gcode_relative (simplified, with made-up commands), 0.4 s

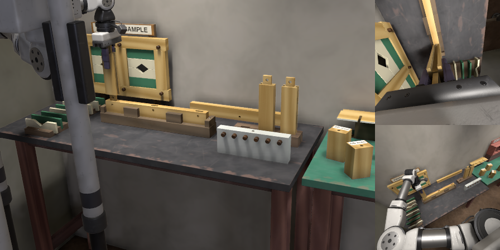R 704 187 219, 0 0 -100, -100 0 0, 22. Base. Camera -643 -821 630, 82 43 -37, 45 -89 -4

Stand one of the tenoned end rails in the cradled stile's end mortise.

G91 G1 X0.7 Y0.5 Z-20.9 A0.5 B-0.2 C0.0 S0.0
